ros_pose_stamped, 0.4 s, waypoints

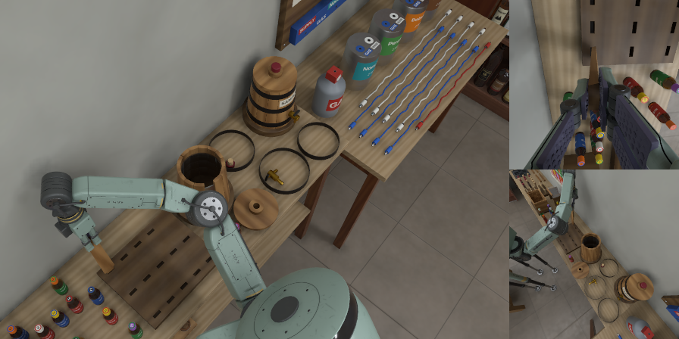R 587 374 200, -12 -7 -99, -85 -50 14, 10. Base. Camera -23 193 1496, 46 -21 -86, -33 -94 6
pose: {position: {x: 0.5872, y: 0.3738, z: 0.1997}, orientation: {x: 0.866, y: -0.495, z: -0.036, w: 0.059}}
gripper: {position: 0.0095}
base: {forward: 0.0000, left: 0.0000, turn_left: 0.000}

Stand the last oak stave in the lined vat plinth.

pose: {position: {x: 0.5932, y: 0.2239, z: 0.2105}, orientation: {x: 0.797, y: -0.602, z: -0.035, w: 0.040}}
gripper: {position: 0.0000}
base: {forward: 0.0001, left: -0.0002, turn_left: 0.000}
